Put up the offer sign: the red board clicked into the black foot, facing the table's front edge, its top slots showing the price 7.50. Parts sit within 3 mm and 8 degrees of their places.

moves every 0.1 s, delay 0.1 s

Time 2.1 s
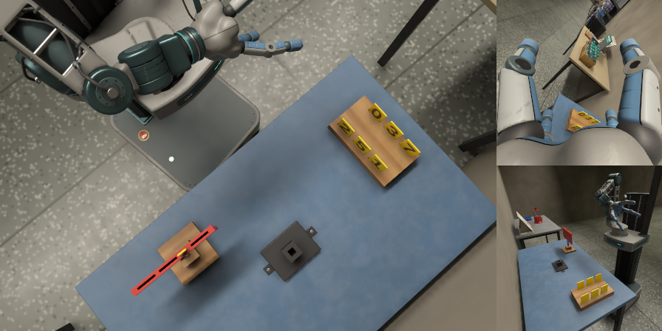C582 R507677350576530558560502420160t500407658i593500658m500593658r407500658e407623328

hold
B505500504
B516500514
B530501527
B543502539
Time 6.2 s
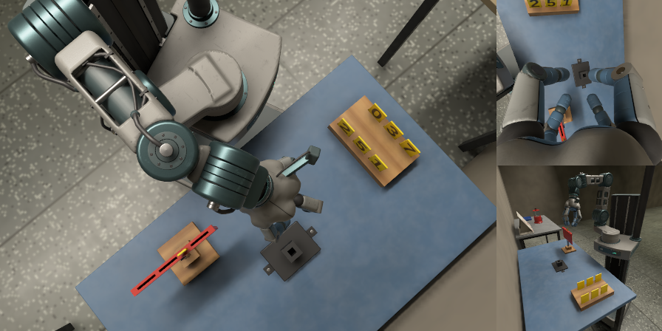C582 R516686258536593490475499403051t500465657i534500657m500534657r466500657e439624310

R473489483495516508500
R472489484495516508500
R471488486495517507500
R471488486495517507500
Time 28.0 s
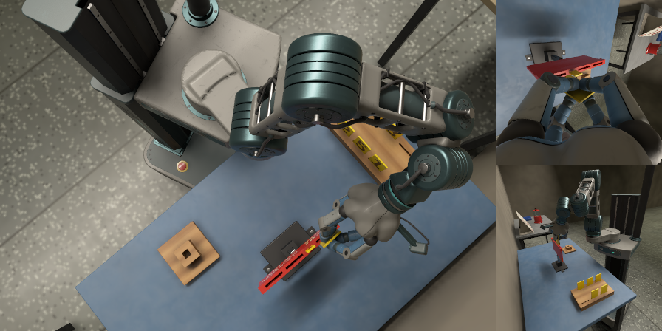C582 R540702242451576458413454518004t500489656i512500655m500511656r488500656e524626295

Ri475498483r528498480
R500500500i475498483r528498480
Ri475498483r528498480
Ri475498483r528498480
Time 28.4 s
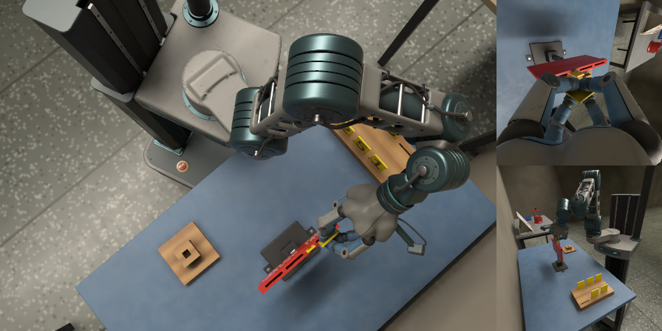C582 R540703242451576458413454519004t500489656i512500655m500511656r488500656e524626295

R500502500i475498483r528498480
R500505500501501500500i475498483r528498480
R499506500i475498483r528498480
R500505500i475498483r528498480
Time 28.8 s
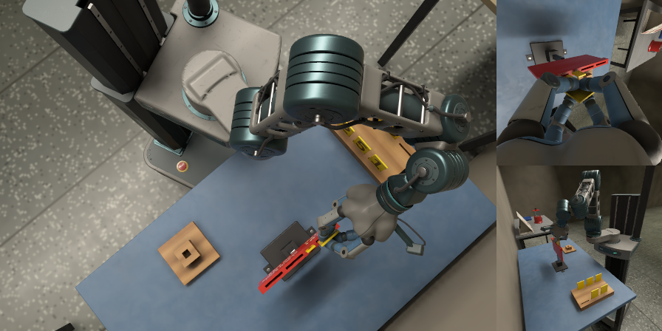C582 R540705243451577459413454519004t500489656i512500655m500511656r488500656e524626294

R500503500i475498483r528498480
R499502500i476498483r528498480
R499502499i476498483r528498480
R499501499i476498483m500473480r528498480
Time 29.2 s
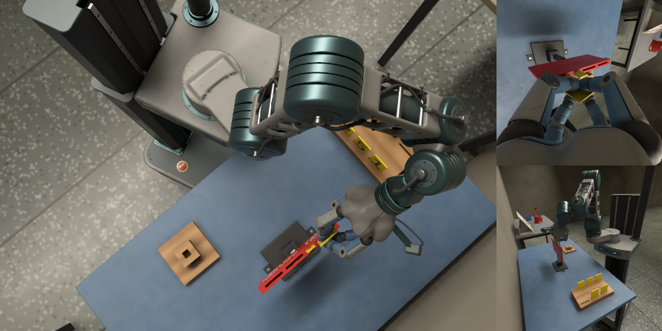C582 R540706243451577459413454519004t500489656i512500655m500511656r488500656e524626294

R499501499499500501500i475498483r528498480
R501502501497500504500i475498484r528498480
R503503503495500506500i475498483m500472480r528498480
R504504503495500505500t500519488i475498483r528498480
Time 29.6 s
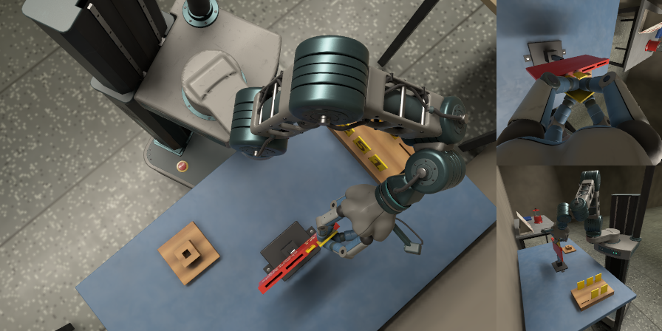C582 R540707243448574457415452520004t500489656i512500655m500511656r488500656e526627294

R502505502497500504500i475497483r528498480
R500505502i475497483r528498480
Ri475497483r528497480
R500501501i475497483r528497480
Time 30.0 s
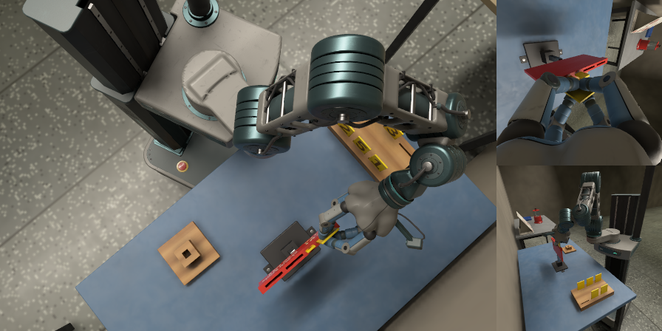C582 R541709243444569454417449522004t500489656i512500655m500511656r488500656e532628296

Ri475497483r528497480
Ri475497483r528497480
Ri475497484r528497480
Rt500511494i486498492m500484490r517498490
Rt500501499i499500499m500498499r502500499
Rt500498500i502500500m500502500r498500500
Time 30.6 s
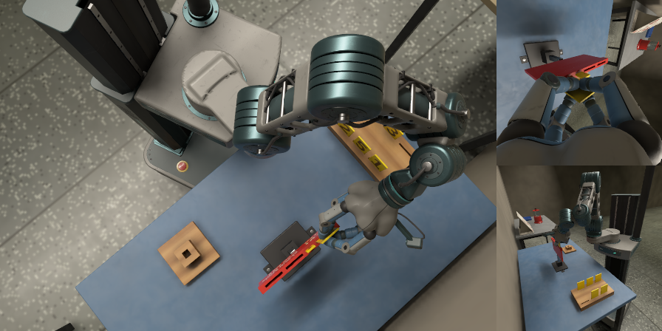C582 R541709243445569454417449522005t500488656i512500655m500512656r488500656e532628296

Rt500496500i504500500m500504500r496500500
Rt500490500i510500500m500509500r491500500
Rt500486500i514500501m500513500r486500500
Rt500489501m500511501r489500501
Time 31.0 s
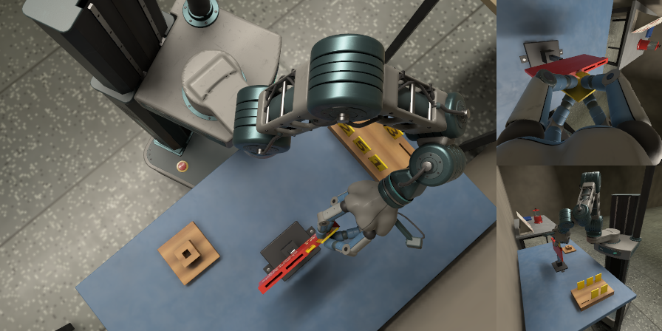C582 R541709244445569454417448522024t500478656i522500656m500521656r479500656e532628296

Rt500495501i505500501m500506501r494500501
R497495497t500500501i501500501
R490485491
R485475488500499500500
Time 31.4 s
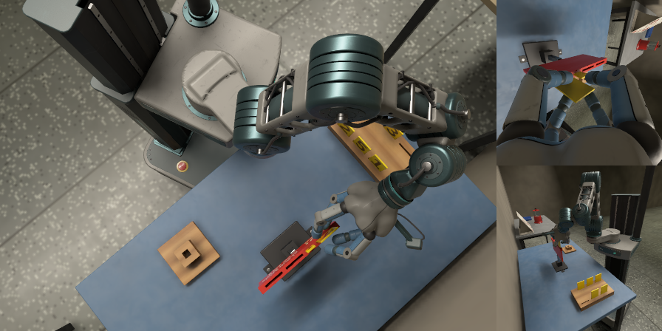C582 R540707243445569454417448522035t500473657i527500657m500527657r473500657e531628296

R484468489500497500500e481492506
R494469498500493500500e485491518
R512477514499487500500e492493528
R526485526499483501500e496496531
